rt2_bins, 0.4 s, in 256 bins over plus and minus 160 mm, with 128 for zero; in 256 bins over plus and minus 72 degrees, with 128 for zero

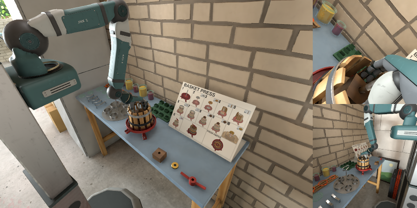R 436 -67 959, 10 -7 -99, 98 -14 10, 66, tips 15 6 125, 24 87 126, 7 87 125. Base. Camera -130 -664 1535, 65 53 -55, 59 -80 -7

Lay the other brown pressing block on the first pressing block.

0 125 128 174 129 127 127 70 128 128 128 128 128 128 128 128 128 128 128 128
